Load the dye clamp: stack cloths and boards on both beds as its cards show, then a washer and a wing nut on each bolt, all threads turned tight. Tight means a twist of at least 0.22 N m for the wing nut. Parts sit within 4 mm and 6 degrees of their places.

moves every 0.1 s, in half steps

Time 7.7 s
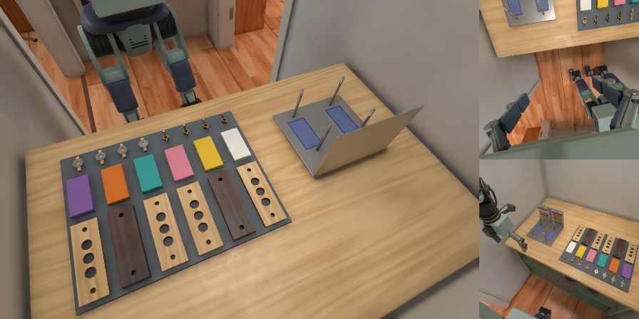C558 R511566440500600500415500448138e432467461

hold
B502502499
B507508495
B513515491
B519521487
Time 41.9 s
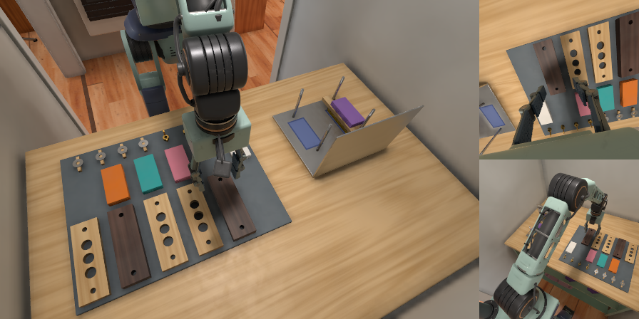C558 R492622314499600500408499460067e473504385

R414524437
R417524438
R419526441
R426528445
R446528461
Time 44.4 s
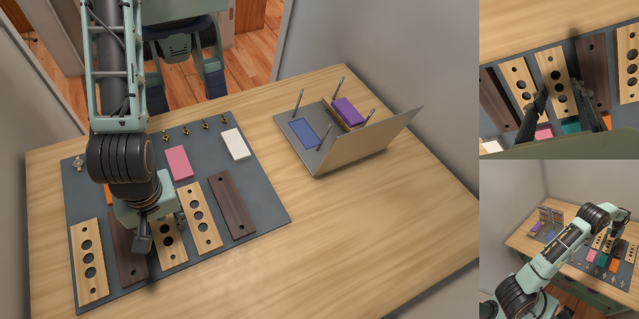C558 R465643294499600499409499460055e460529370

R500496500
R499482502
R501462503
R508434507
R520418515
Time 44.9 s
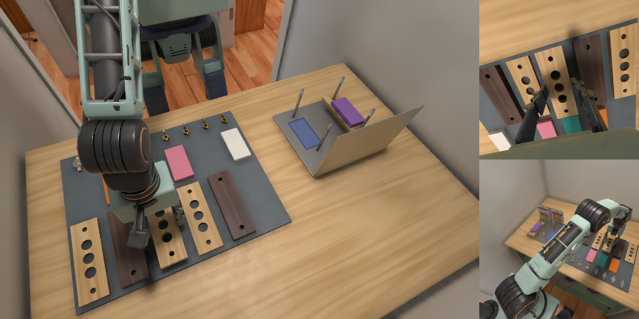C558 R466635295499600499409499460055e460523373

R541420529
R559434543
R571448552
R576456555
R576460555
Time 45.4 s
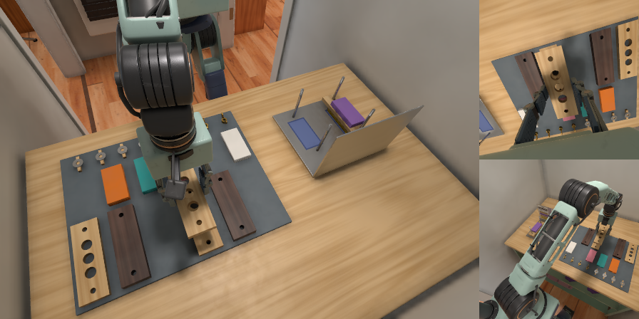C558 R482617307499600498408499460055e468505383

R576460555
R576460555
R576460557
R576460557
R578460556
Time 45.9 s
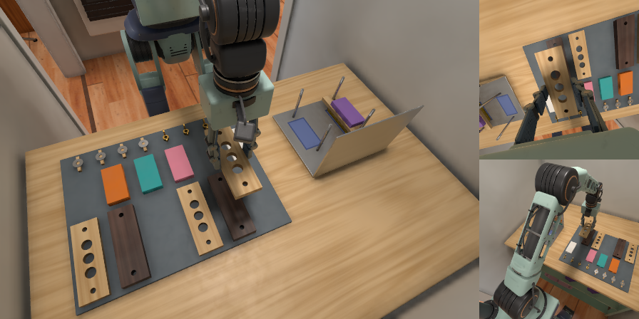C558 R503606322499600499408499460055e477494395

R578460556
R578460556
R578460558
R576462555
R576460555
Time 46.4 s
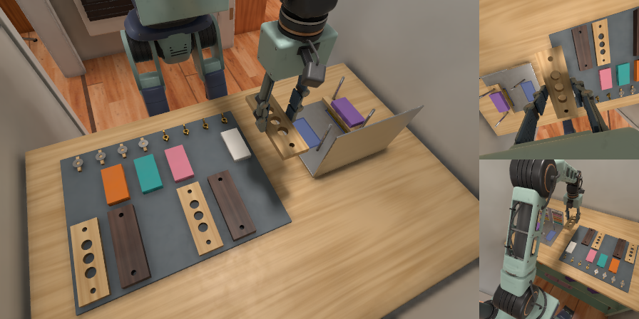C558 R525596338499600499408499460055e484488406

R576460555
R578466556
R580476557
R581492559
R581508559
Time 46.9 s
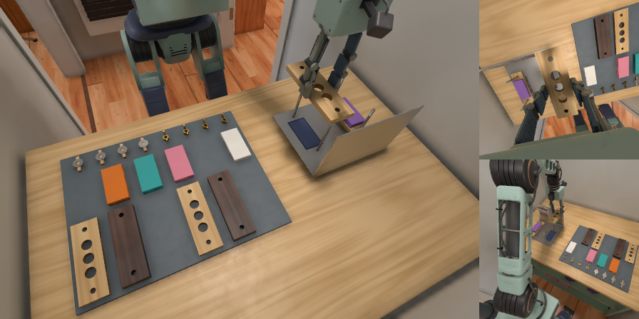C558 R547588354499600499408499460055e492486413

R581522559
R580530557
R578534556
R578536556501498498500
R578536556
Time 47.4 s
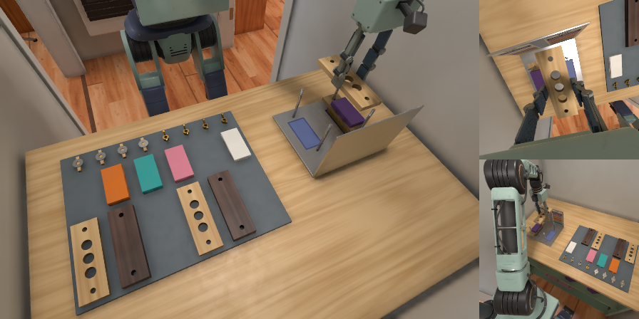C558 R569596369499600499409499459055e504493417

R576538555
R568548548
R556556540
R534552524
R513540511
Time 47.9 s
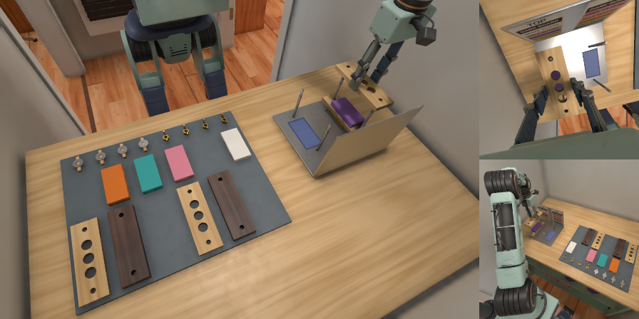C558 R586609381499600499409499459055e516503419

R502520501
R498506499
hold
hold
R500502500
R500504500
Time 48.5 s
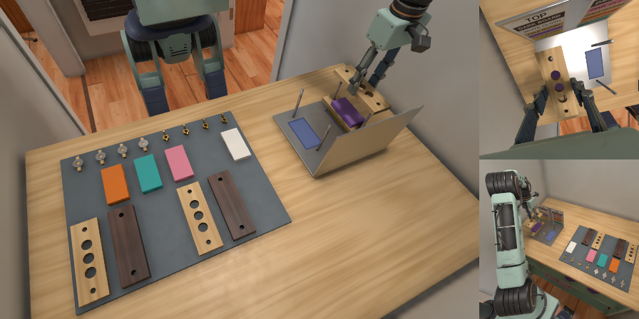C558 R586612381500600499409500459055e517504419

R500506500
R500510500
R498512499
R498512499
R500506500
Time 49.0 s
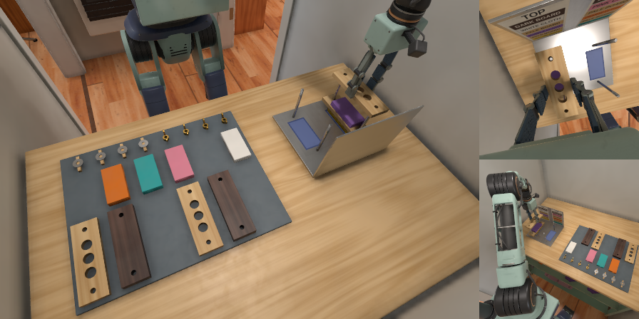C558 R586615381500600499409499459055e518505418

hold
hold
hold
R500520500
R500542500
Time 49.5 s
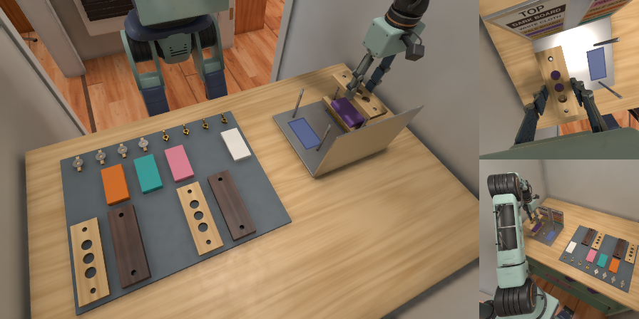C558 R586618381500600499409499459055e518506418

R500558500
R500560500
R500548500
R500532500
R500514500
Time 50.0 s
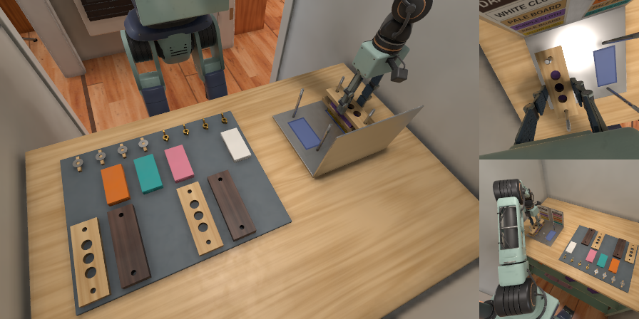C558 R586631381500600499409499459055e522513416

R500504500500500500512
hold
hold
hold
hold
hold
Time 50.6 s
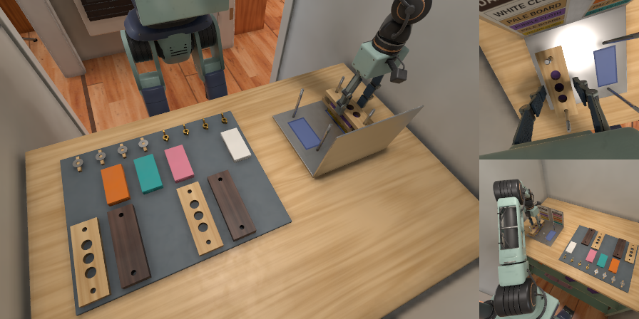C558 R586631381500600499409499459067e522514416

R496484499
R491466497
R472454490
R451454483500500500494
R428470476
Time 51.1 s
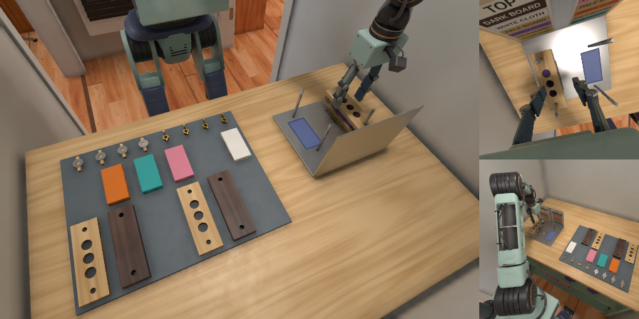C558 R578622379500600499409500459062e516505416

R413490471
R405504468
R405508468
R405510468
R405512468
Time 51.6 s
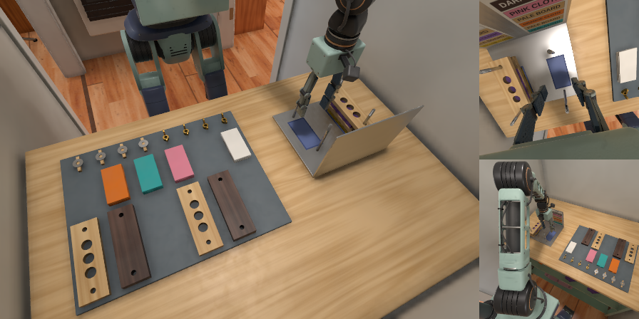C558 R552623370500600499409500459061e503495412

R407512469
R406512466
R406512466
R405514468
R407514469
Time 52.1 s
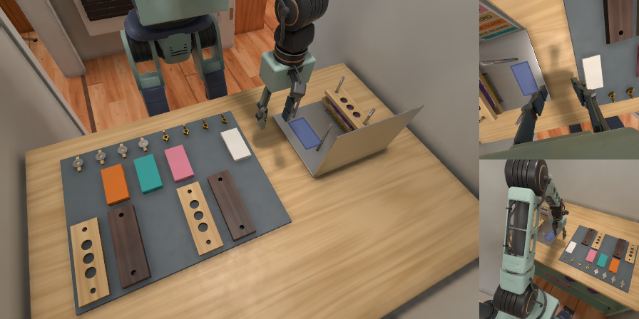C558 R526627361500600499409500459061e491491406

R407514469
R409516469499502502500
R420518473
R441520480
R468522489
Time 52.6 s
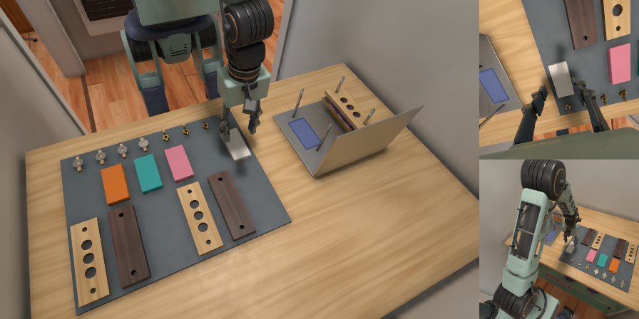C558 R505632354500600499408499460061e481491400

R487514496
hold
R500500500500500500500
hold
R501502498
R500512500
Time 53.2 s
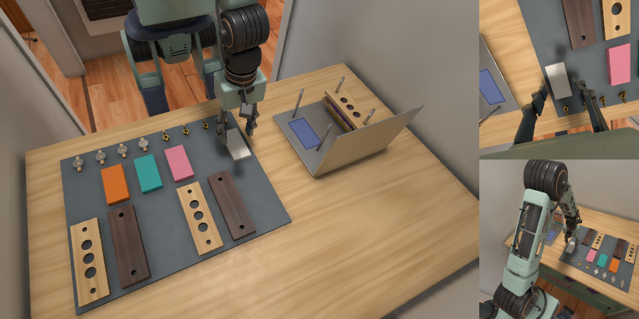C558 R504633354500600499408499460061e480492399

R499524502
R499534502
R500538500
R500532500
R500522500
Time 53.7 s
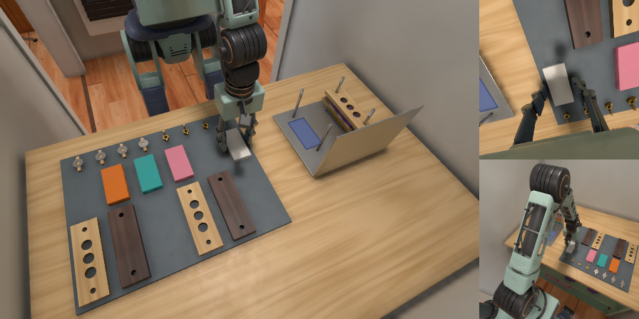C558 R504641354499600500408499460061e483497394

R500510500
hold
hold
R500500500500500500477
hold
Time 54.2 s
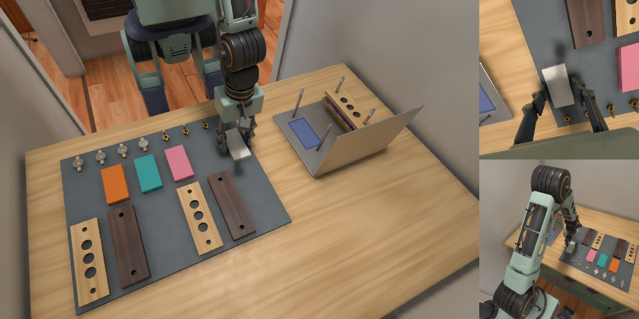C558 R504643354499600499408499460054e483498394

hold
hold
hold
hold
R500490500
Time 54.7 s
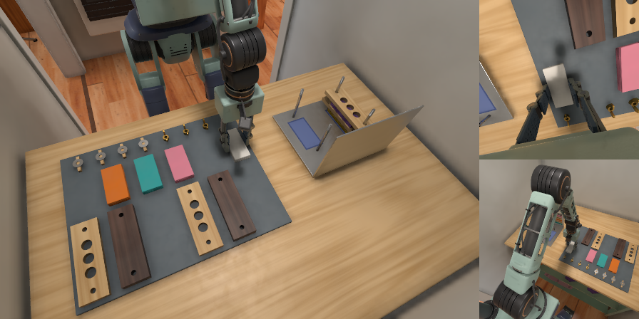C558 R504643354499600499408499460045e483498394

R500472500
R504448501500500500492
R511424504
R530416512
R551420519
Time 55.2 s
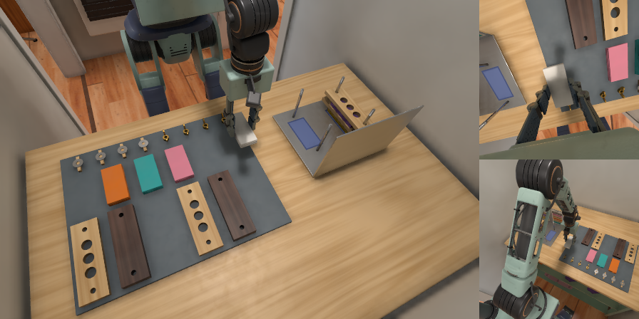C558 R509625356500600499408499460044e480489402

R570432524
R582444526
R586452527
R585454529
R589454530
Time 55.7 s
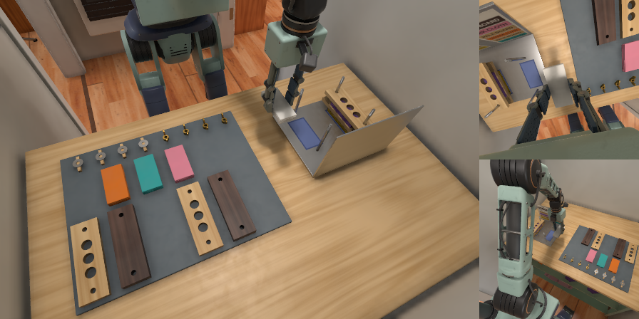C558 R531610363499600499408499460044e487484413

R591456531
R591466531
R593476531
R595486532
R599494533
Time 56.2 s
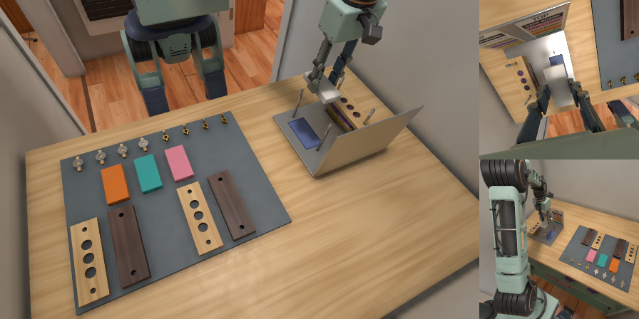C558 R557602372499600499408499460044e497487417

R599500533
R597504533
R591514531501498498500
R585532529
R564542522
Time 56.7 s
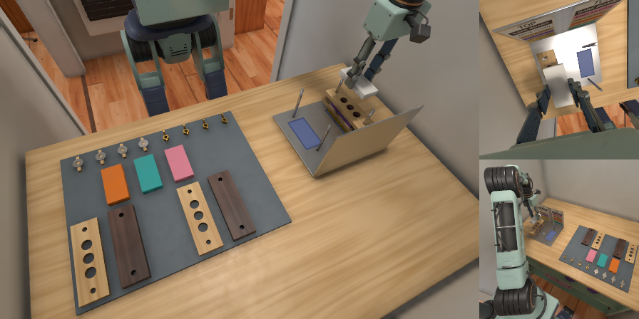C558 R581606380499600500409499459044e512499418

R538540513
R518526504
R506512500
hold
hold
hold
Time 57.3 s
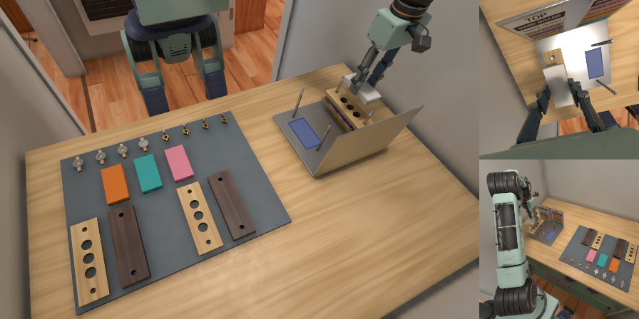C558 R586612381500600500409500459044e517504418

hold
R500518500
R500540500
R500560500
R500566500
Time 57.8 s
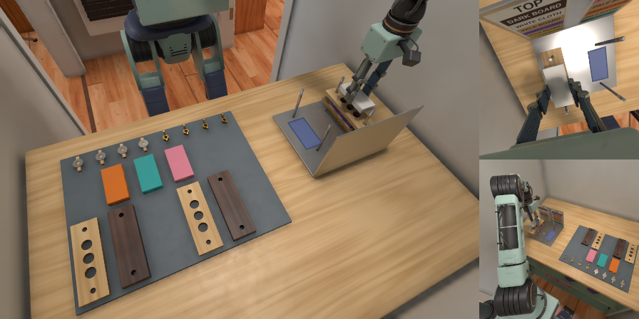C558 R586622381499600500409499459044e519508417

R500552500
R500532500
R497514501
R497504501498500499517
R500498500
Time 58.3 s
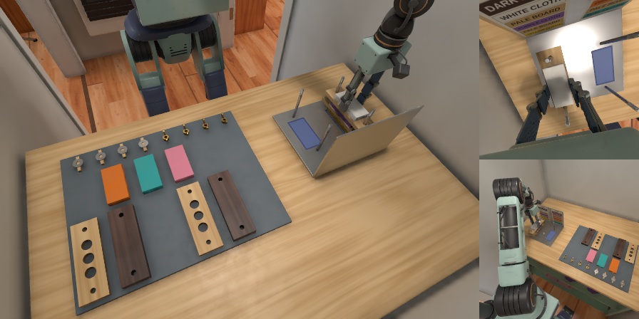C558 R586628381500600499409499459050e521512416

hold
hold
hold
hold
R498482499
R494460494
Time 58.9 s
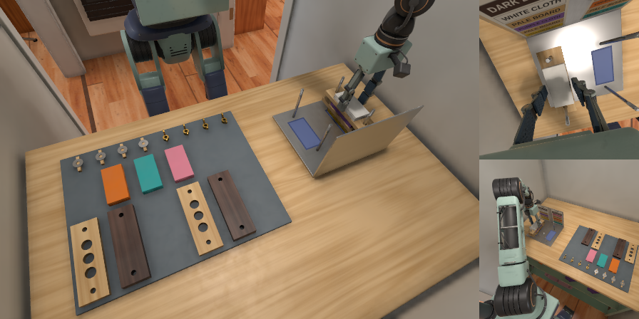C558 R586627381500600499409499459061e520511416

R475442479
R456438462500500500506
R438450447
R426466439
R421474433
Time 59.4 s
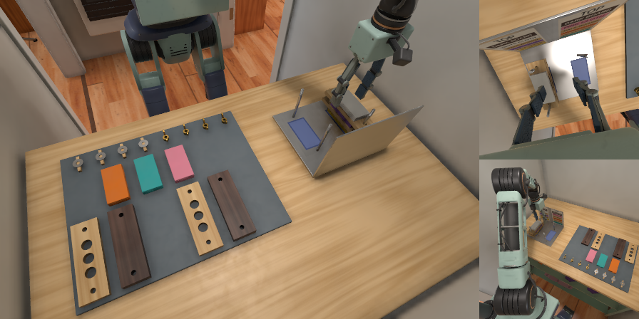C558 R573613370500600499409500459067e509500413

R421474433
R421476433
R421482433
R425494435
R424508436
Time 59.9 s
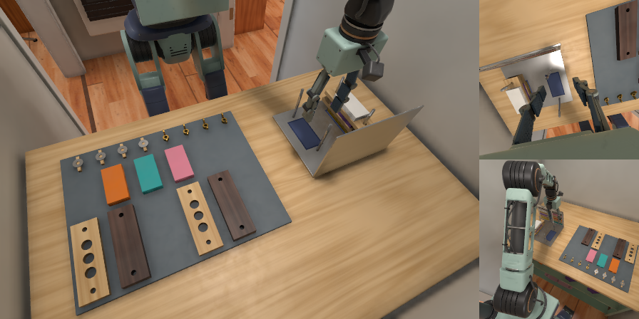C558 R551608352500600499409500459067e497495406

R424522436
R423532434
R423536434500502500500
R425536435
R424538436
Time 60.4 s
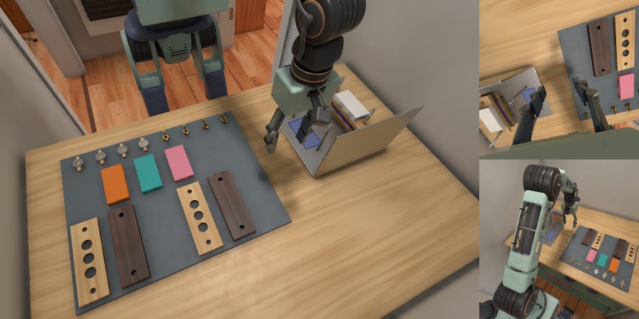C558 R529616334500600500409500460067e489499396

R426538437
R423536434
R424536436
R428538440
R436538445
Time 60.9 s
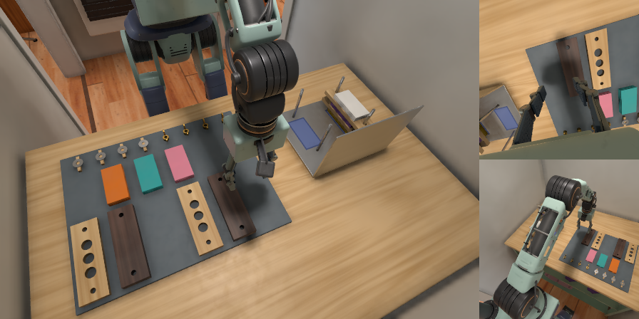C558 R509626317500600500409500460067e480509384

R453536459
R474532476
R491518490
hold
R500498500
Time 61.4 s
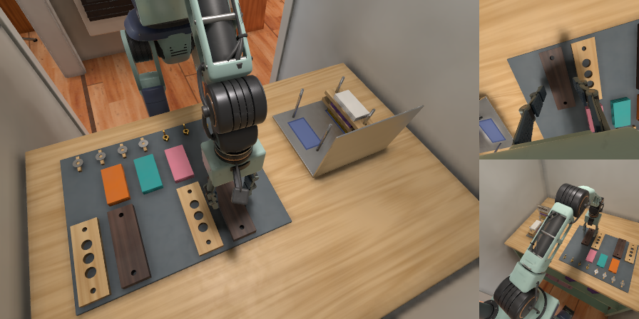C558 R502633311500600499409500460067e477515379

hold
R500502500
R500512500
R502524501
R502534501
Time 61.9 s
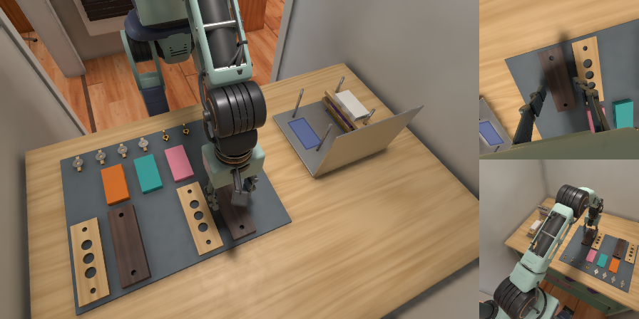C558 R502636311500600499409500460067e477516379

R500540500
R500532500
R500522500
R500510500
hold
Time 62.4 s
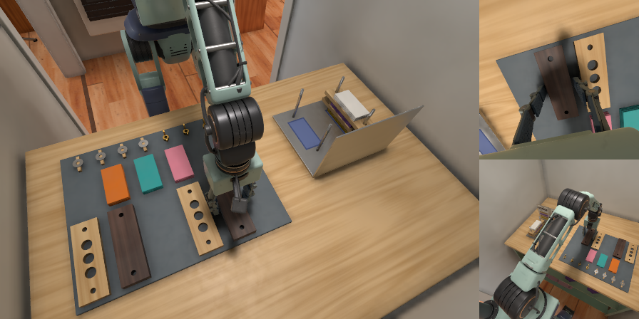C558 R502643311500600499409499460067e478521377

R500500500
hold
R500500500500500500477
hold
hold
hold
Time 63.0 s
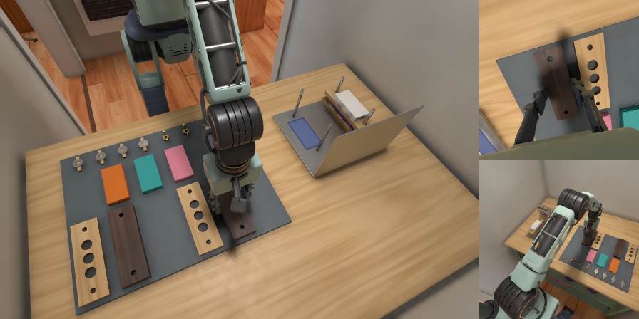C558 R502643311500600499409499460055e478521377

hold
hold
R500490500
R500472500
R505448504
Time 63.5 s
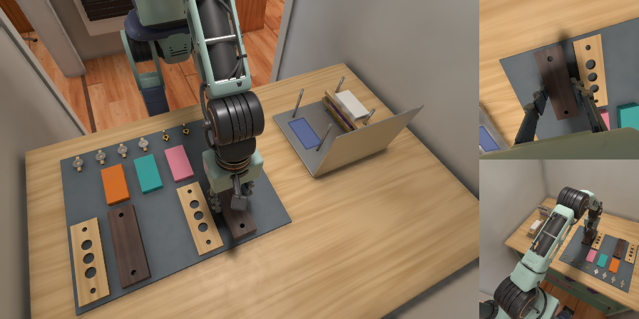C558 R502640311500600499409499460055e478519378

R513424511
R526414524
R541416535
R552426545
R561434550
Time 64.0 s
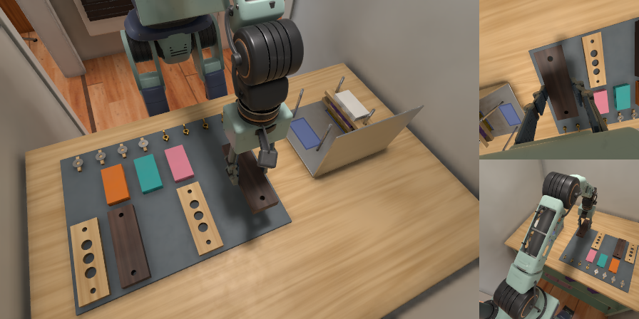C558 R512617319500600499409499460055e480504388

R562438553
R564438553502500501500
R562438555
R562440553
R562440553
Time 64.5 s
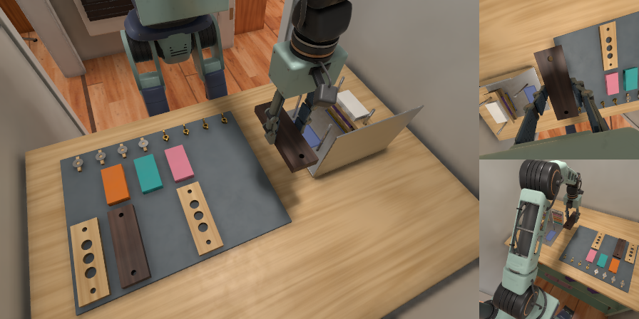C558 R530600334500600499408499460055e486494400

R562440555
R566448556
R571458560
R576472564
R579486565
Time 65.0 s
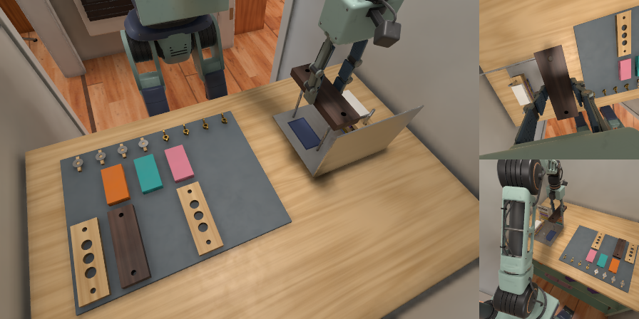C558 R549589351500600499408499460055e492489410

R578502564
R577514566
R576524564
R576534564
R571542560
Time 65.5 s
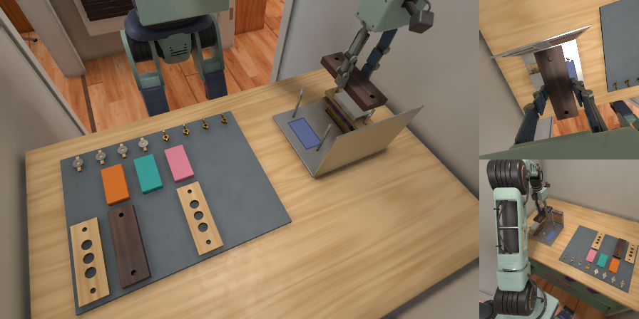C558 R570595368499600499408499460055e503493415

R569542559
R566548556
R559556550
R543556536
R521546518501498498500
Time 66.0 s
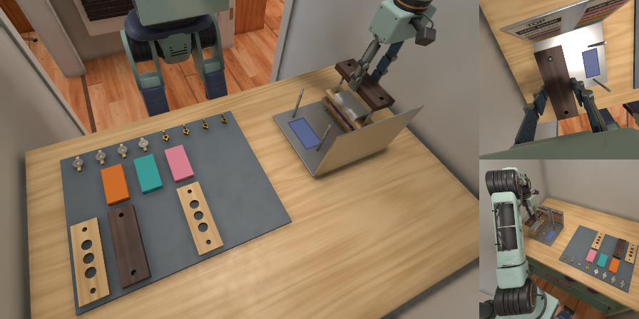C558 R586609381499600499409499460055e515502418

R506530506
R501512503
hold
hold
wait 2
R498502499
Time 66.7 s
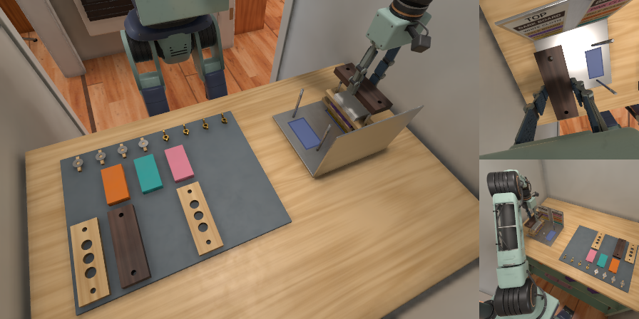C558 R586612381500600500409500459055e516504418

R499504497
R501508498
R500510500
R500512500
R500510500
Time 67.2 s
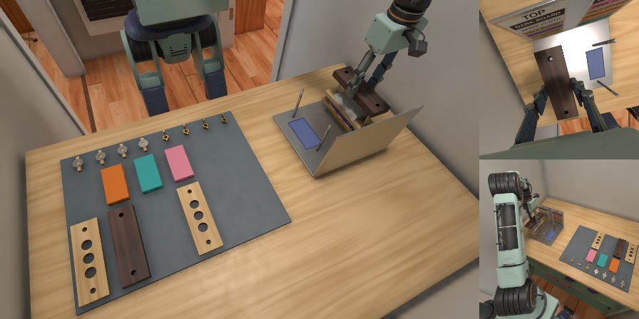C558 R586615381500600500409500459055e517505417

R500506500
hold
hold
R500510500
R500522500
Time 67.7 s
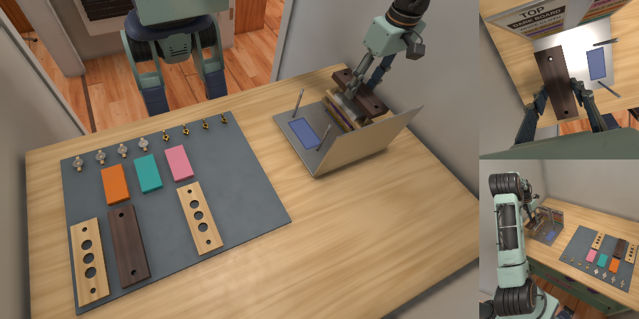C558 R586617381500600500409500459055e517506417

R500532500
R499534502
R499526502
R500518500
hold
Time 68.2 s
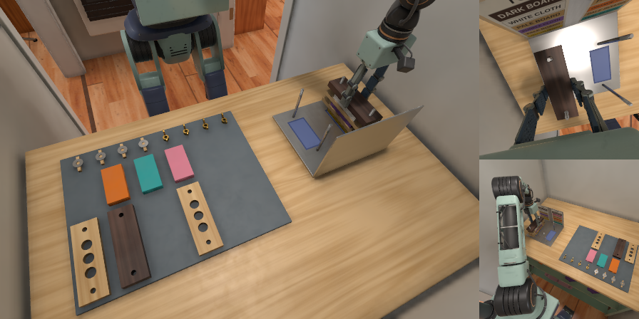C558 R586624381500600500409500459055e519510416

R500502500500500500512
hold
hold
hold
hold
hold
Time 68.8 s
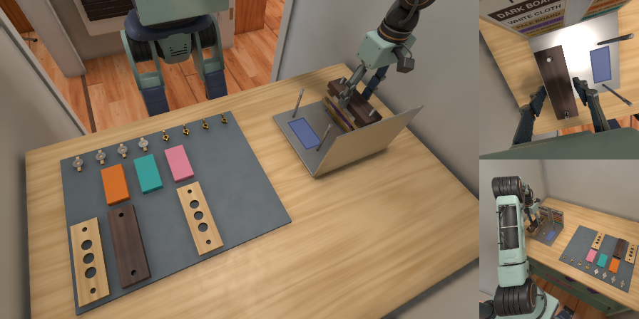C558 R586624381500600500409500459067e519510416

R498480499
R492462497
R474452489
R451456481500500500494
R427474471
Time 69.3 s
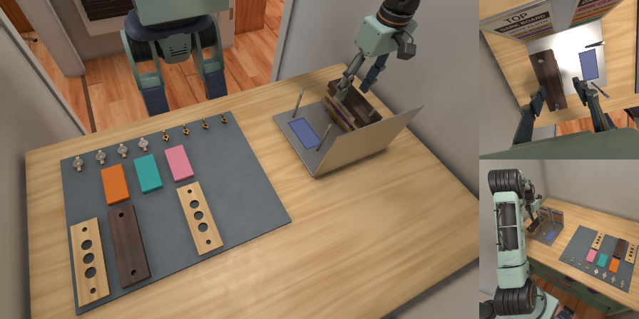C558 R578614378500600499409500459063e514502417

R412494466
R405506464e448466480
R405508464499500502500e450470479
R405510464
R405512464
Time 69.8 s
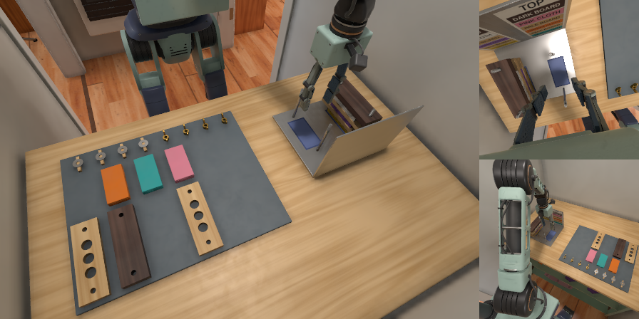C558 R552616369500600499409500459061e500492412

R405514464
R405512464
R403512463
R403512463
R405514464
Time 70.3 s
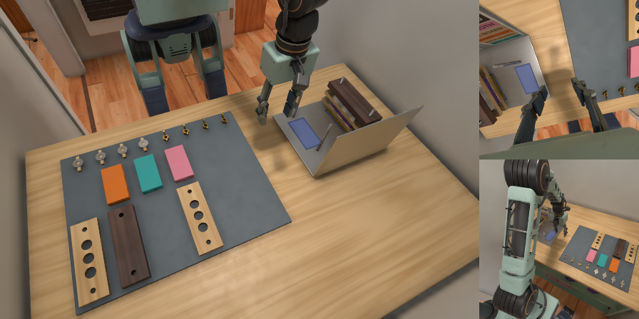C558 R525620359500600499409500459061e487488407

R405514464
R405512462
R405512464
R405512464
R405512464
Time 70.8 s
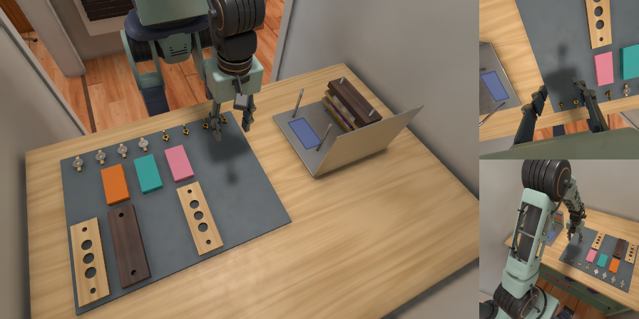C558 R498623349500600499409500459061e475487401

R403512463
R403514463
R405514464
R405512462
R403512463500502500500
